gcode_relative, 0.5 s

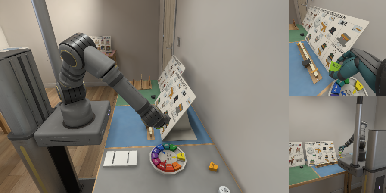R 446 -29 917, -24 45 -86, 89 46 0, 16, tips 13 19 104, 13 57 105, 5 38 53. Base. Camera 374 -620 1386, 1 88 -47, 100 -2 -2

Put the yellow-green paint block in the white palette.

G91 G1 X1.3 Y-1.1 Z-0.6 A0.0 B0.0 C0.0 S1.3
M100 (base) 85.5 -58.6 0.3
